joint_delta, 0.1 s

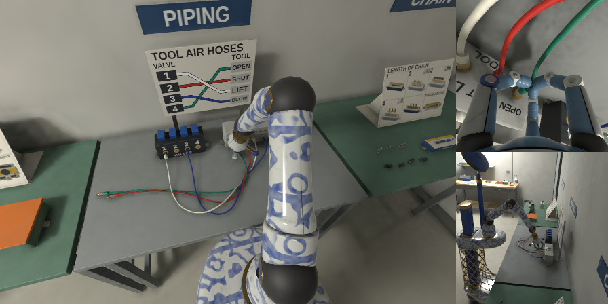R joints 17 44 13 104 -28 11 -81, 615 -58 882, 39 0 -92, -13 99 -5, 2, tips 0 -10 132, 7 6 131, -6 5 132. Torso joints 585. Base. Camera 12 132 1605, 63 -16 -76, -25 -97 0

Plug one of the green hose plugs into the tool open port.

R499514505470501516498505t500516487i481487481m519487480 B500500500
